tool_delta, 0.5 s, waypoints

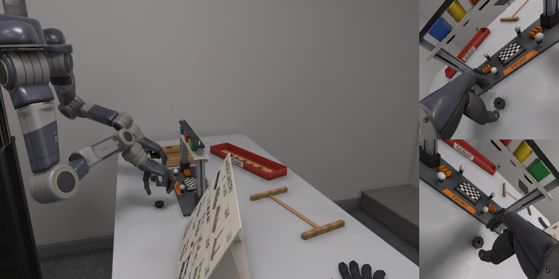R -198 520 1092, 0 100 0, 97 0 26, 54, tips 15 12 124, 24 81 126, 7 81 125, -10 40 66, -21 39 59. L -255 520 1333, 1 100 0, -97 0 -25, 54, tips 15 -12 124, 23 -81 125, 6 -81 125, -10 -40 66, -21 -39 60. Base. Camera 1340, -1 29 96, 100 2 0

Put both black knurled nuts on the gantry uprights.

R500499524500500500491t500505500i500495500m499495500r500500500l499500500 L498502524500500500491t500495500i500505500m500505500r500500500l500500500 B500500500
